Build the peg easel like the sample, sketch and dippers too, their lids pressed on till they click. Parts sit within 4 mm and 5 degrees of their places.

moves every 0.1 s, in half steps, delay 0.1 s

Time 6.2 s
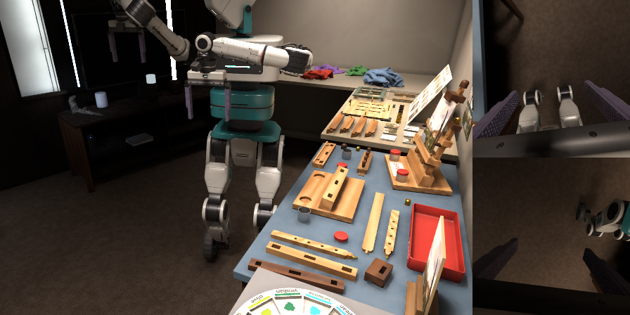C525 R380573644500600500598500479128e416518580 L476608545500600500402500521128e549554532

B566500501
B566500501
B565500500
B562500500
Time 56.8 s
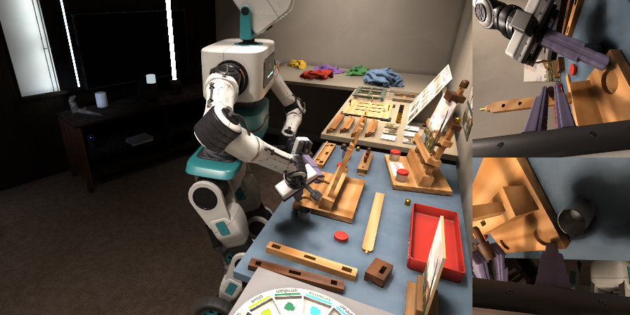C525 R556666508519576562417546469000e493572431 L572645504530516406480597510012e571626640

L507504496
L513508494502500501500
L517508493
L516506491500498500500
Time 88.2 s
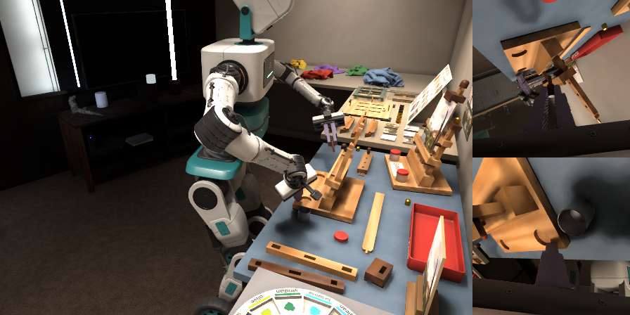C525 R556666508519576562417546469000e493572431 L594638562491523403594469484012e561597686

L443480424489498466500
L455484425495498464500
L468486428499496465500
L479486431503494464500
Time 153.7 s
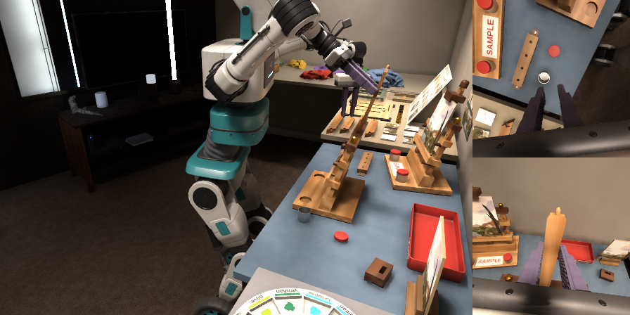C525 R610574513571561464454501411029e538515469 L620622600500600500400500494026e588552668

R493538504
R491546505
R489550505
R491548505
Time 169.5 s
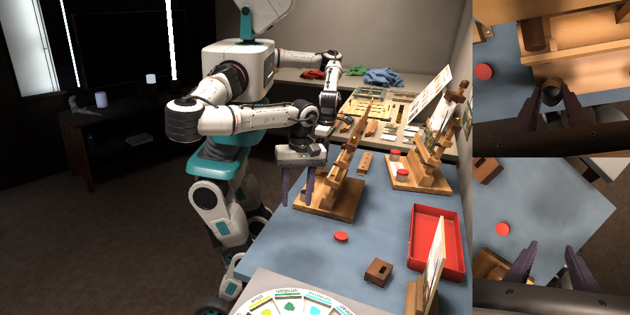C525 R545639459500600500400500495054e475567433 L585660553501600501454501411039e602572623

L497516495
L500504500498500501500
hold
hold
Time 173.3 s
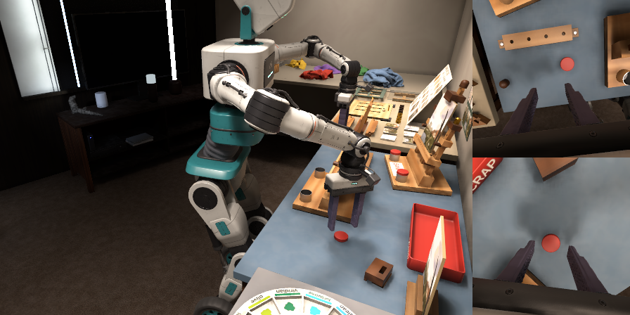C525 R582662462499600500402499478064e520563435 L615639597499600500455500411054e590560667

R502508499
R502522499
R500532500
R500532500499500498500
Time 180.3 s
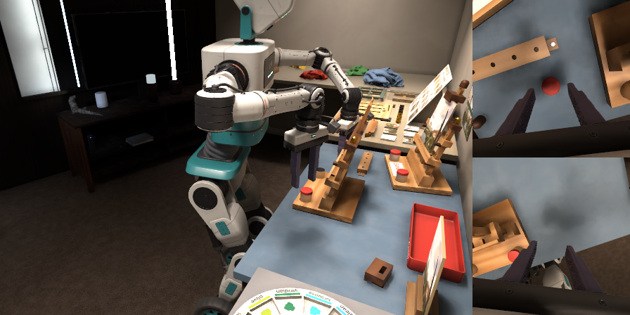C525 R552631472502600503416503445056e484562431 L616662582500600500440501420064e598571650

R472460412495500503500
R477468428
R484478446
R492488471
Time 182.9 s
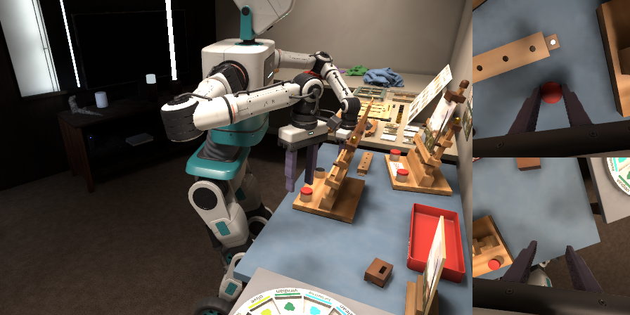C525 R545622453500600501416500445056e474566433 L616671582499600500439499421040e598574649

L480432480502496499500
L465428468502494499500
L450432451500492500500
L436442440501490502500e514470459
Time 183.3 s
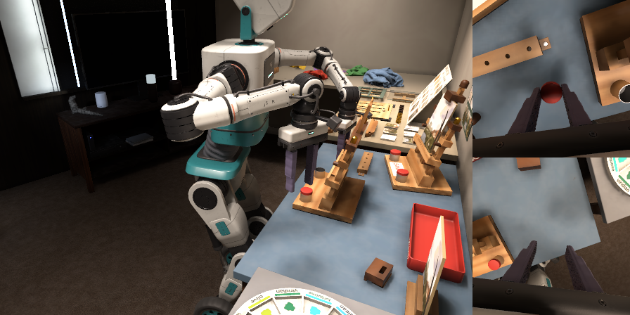C525 R545622453500600501416500445056e474566433 L610656576501600500442500418040e599568647

L428460432501488502500e515478440
L425478427501488502500e514492428
L423502427498488501500
L428522432498488501500
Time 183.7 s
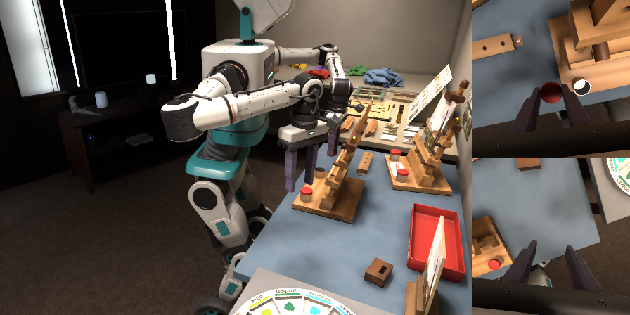C525 R545622453500600500416500445056e474566433 L594649561500600501450501414040e602566631

L450536453498492501500
L475542476500496500500
L491530490
hold
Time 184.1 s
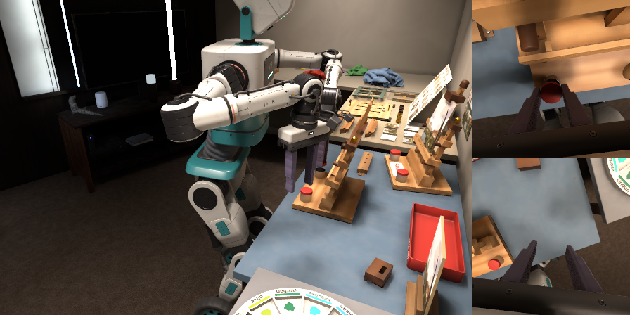C525 R545622453500600500416500445056e474566433 L585657552500600501454501411040e602571622

hold
hold
L501508504
L502516506499500502500
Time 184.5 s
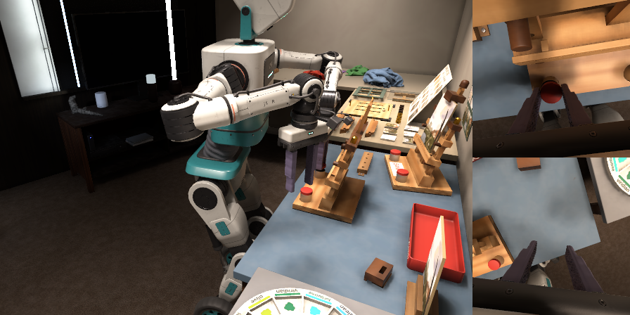C525 R545622453500600501416501445056e473566433 L585658552500600500454500411040e602571623

L501518504
L500518500
L500520500
L500520500
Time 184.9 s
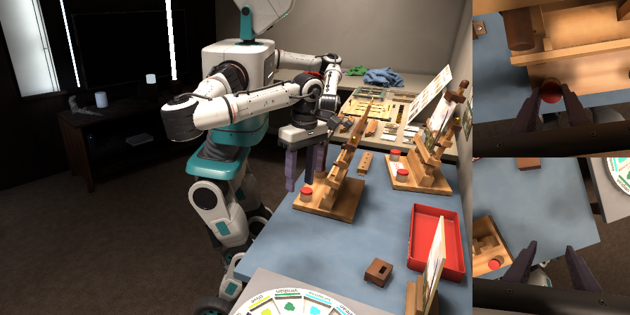C525 R545622453500600501416501445056e473566433 L585661553499600500454499411040e602573623

hold
L500520500500500500500
hold
hold
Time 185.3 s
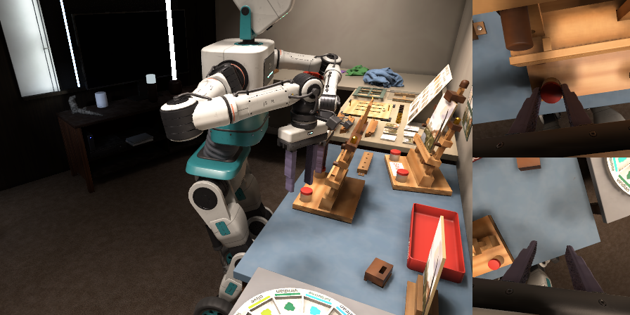C525 R545622453500600500416501445056e473566433 L585661553500600500454500411040e602574623

L500510500
L500502500500500500516e501496502
Le501492498
L500502500
hold
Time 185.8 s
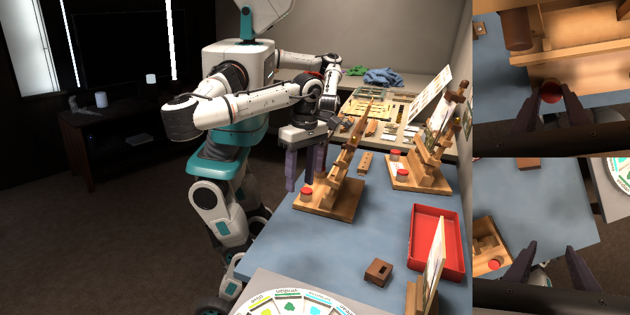C525 R545622453500600500416500445056e474567433 L585661553500600500454500411050e602573623

L500500500
hold
L500496500
L500478500
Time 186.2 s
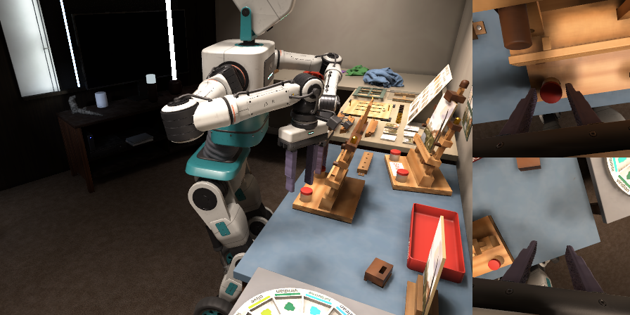C525 R545622453500600501416501445056e474567433 L585661553500600500454500411056e602573623

L501456502
L504444507
L509444516
L521458546
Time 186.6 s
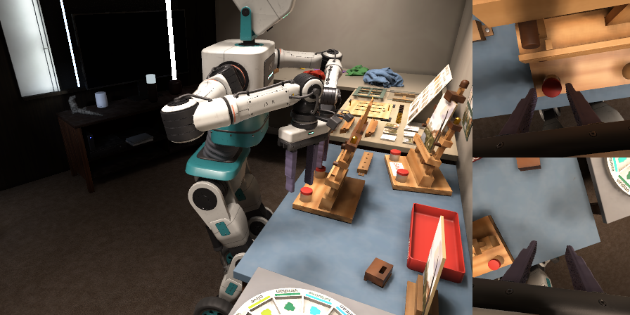C525 R545622453500600501416501445056e474567433 L585651554500600500454500411056e603567626

L533474576
L539482591e485478597
L541482592
L539482591
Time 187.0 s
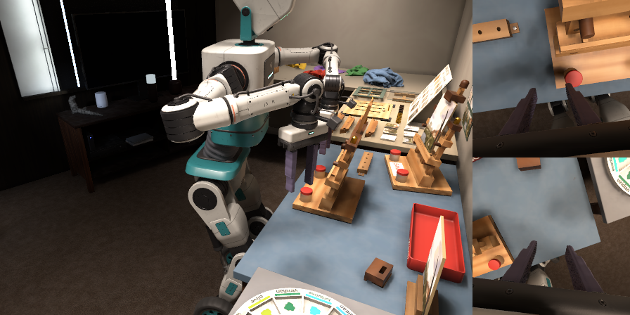C525 R545622453500600501416501445056e474566433 L593645570500600499454499411056e599562647

L539484591
L541484591
L538484587
L531486570
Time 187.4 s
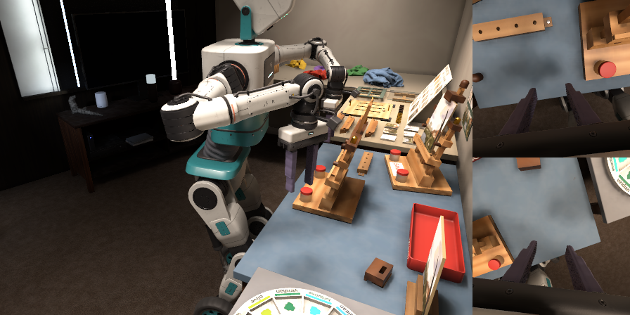C525 R545622453500600501416501445056e473566433 L601641591500600499454499411056e590561667

L522490550
L513496526
hold
L500500500
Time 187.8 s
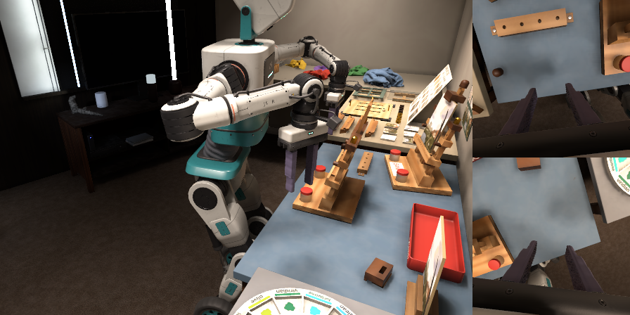C525 R545622453500600501416501445056e473566433 L605639600500600499454499411056e586561672

hold
B501500500
B509500500
B521500500
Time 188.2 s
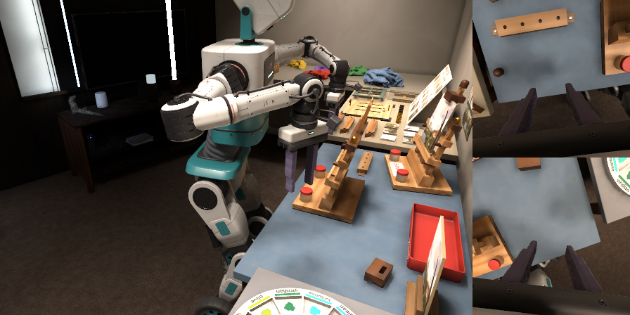C525 R545622453500600500416501445056e475566433 L606639600500600500454500411056e588561671

B528500500
B524500500
hold
hold
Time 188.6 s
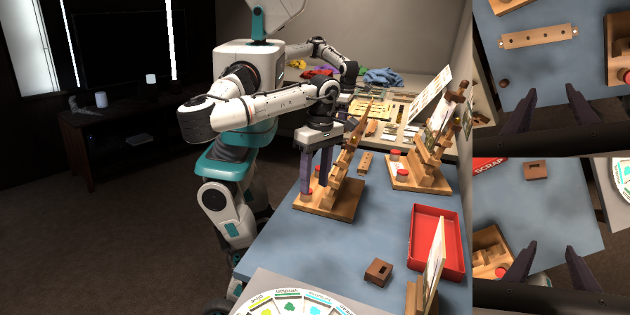C525 R556622450500600501416500445056e484566430 L616640597499600500454500411056e597561669

hold
hold
hold
hold
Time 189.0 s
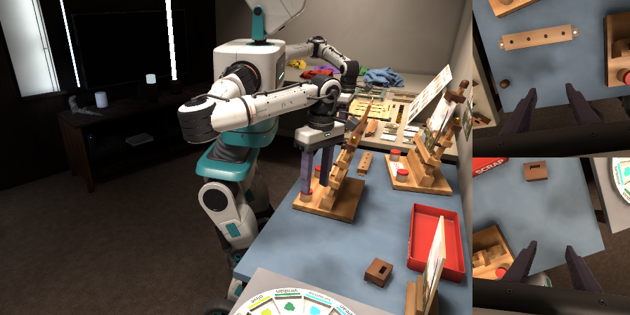C525 R555622450500600501416500445056e483566430 L615639597500600500454500411056e596561669

R503498497500502500472
R523496484500510500500
R544490470500520500500
R558486460500526500500
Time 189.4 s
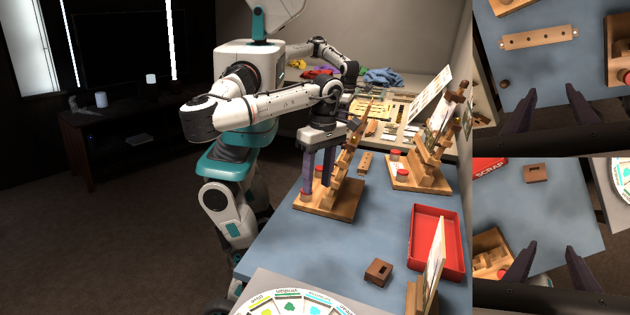C525 R558621448500600501414500450044e488564429 L615639597500600500454500411056e596561669

R567486455500530500500
R572486452498534501500
R576484453498534499500
R577484455498534499500
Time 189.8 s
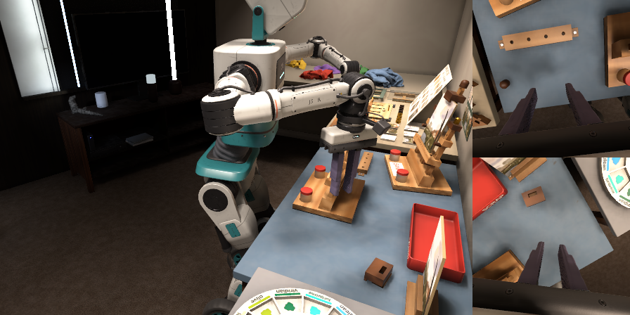C525 R573618438499600501404500472028e502559428 L615639597500600500454500411056e596561669

R575486455499536498500e568472505
R575488457499536498500
R575486457498534499500
R574488460498534499500
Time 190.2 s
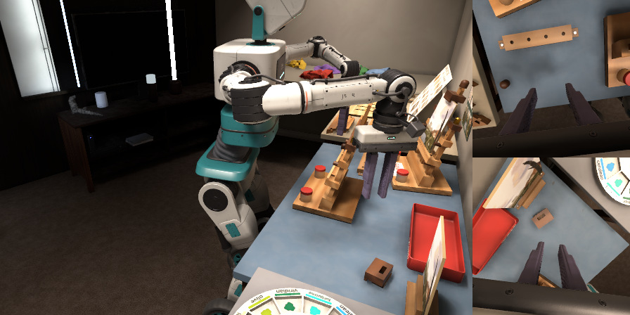C525 R590615428500600501400500499028e518554430 L615639597500600500454500411056e596561669

R575488461498536499500
R575490463498536501500
R575490463498534501500
R571492464498532499500e584492544
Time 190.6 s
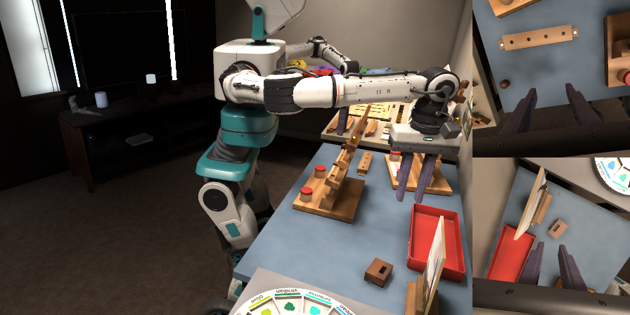C525 R607612420499600501403499526028e537552437 L615639597500600500454500411056e596561669

R565494466498530499500e587492555
R549508474498522499500e571506547
R527532486498512499500
R510534491
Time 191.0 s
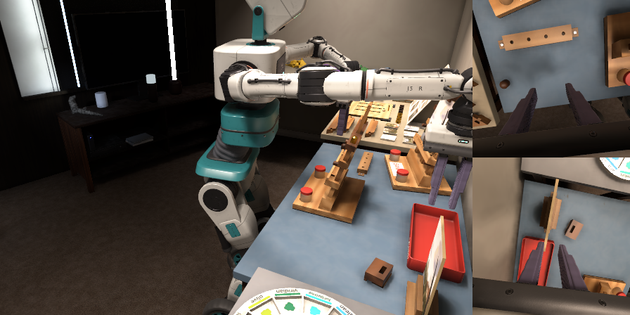C525 R619614414500600500410499544028e552553446 L615639597500600500454500411056e596561669

R503516495
hold
hold
R500504500
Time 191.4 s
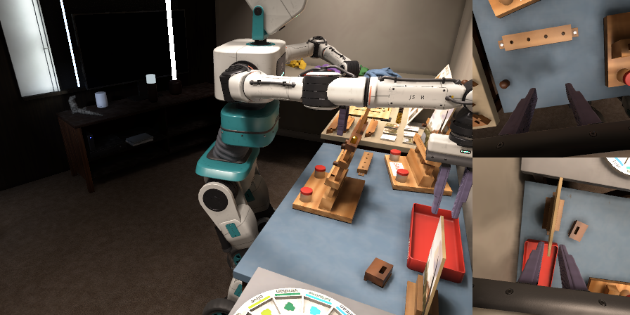C525 R620616413500600500410500545028e552554446 L615639597500600500454500411056e596561669

R499522498500502500500
R501540498
R501546498
R502542499
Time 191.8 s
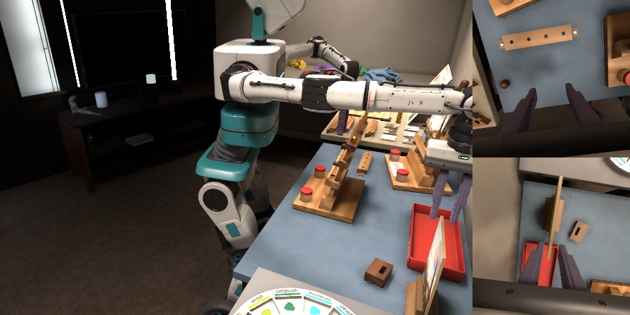C525 R620622413500600500411500545028e552557445 L615639597500600500454500411056e596561669

R500536500
R500530500
R500518500
hold
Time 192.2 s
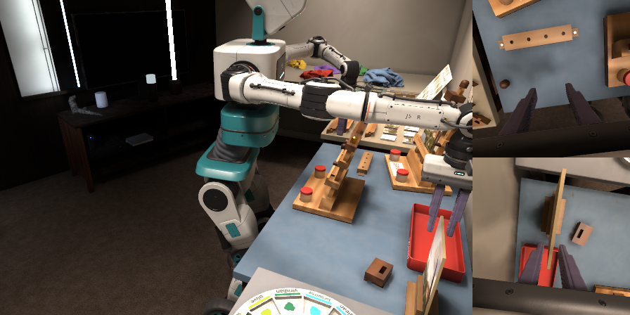C525 R620630413500600500411500545028e552560445 L615639597500600500454500411056e596561669

R500500500
R500500500500500500494
R500500500
hold
R500500500500500500494
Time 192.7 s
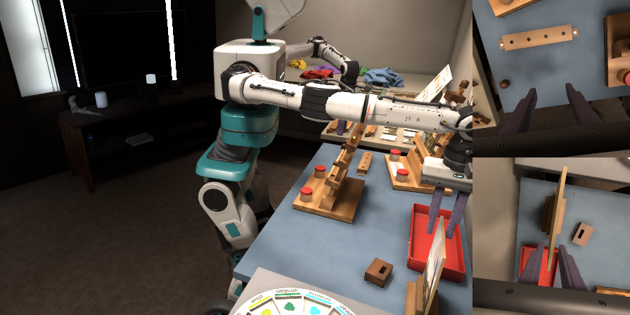C525 R620630413500600500411500545022e552560445 L615639597500600500454500411056e596561669

hold
R500500500500500500494
hold
R500500500500500500497
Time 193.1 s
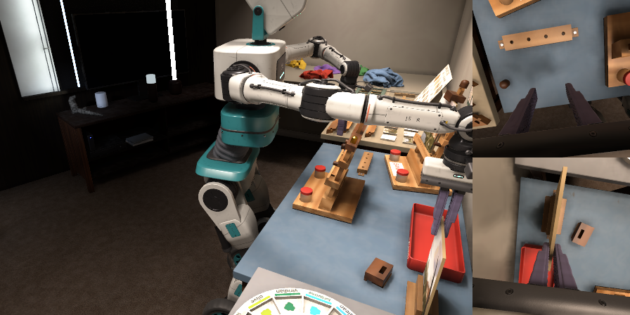C525 R620630413500600500411500545010e552560445 L615639597500600500454500411056e596561669

hold
R500500500500500500497
hold
hold
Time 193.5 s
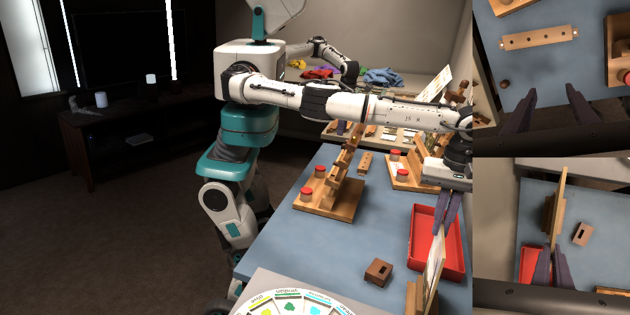C525 R620630413500600500411500545005e552560445 L615639597500600500454500411056e596561669

R500496500500500500504
R500474500
R498448501
R492434502500500500500
R483432505e478462489
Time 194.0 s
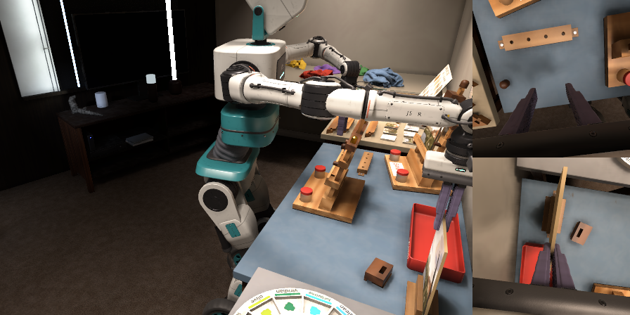C525 R620623413500600500411500545005e551556444 L615639597500600500454500411056e596561669

R457438511504500499500e439460467
R429446521506500498500
R410454528508500498500
R405458532508498498500
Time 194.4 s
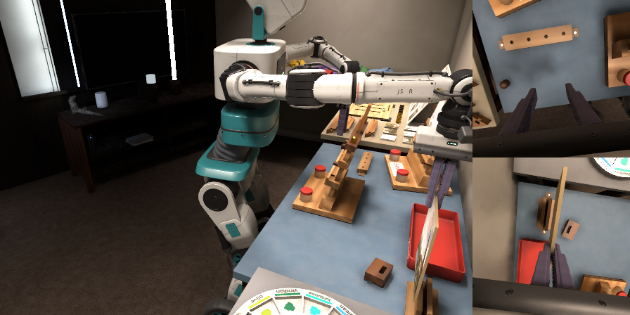C525 R608610416501600502411500545005e532550435 L615639597500600500454500411056e596561669

R405460534508498498500
R408458535508500500500
R415452546508500500500
R426446557506498500500
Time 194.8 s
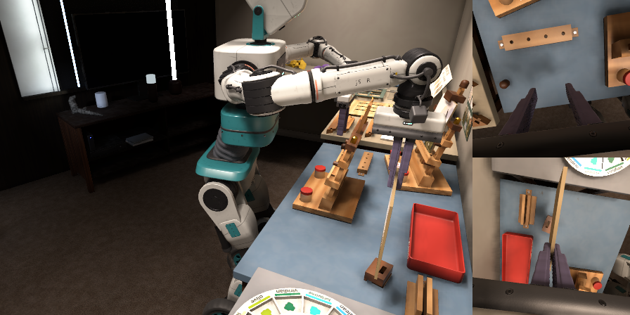C525 R588601424504600507411500545005e511552429 L615639597500600500454500411056e596561669

R443442567507498502500e460496498
R460438577e484484502
R481436584505500505500e510474506
R497436588504500507500
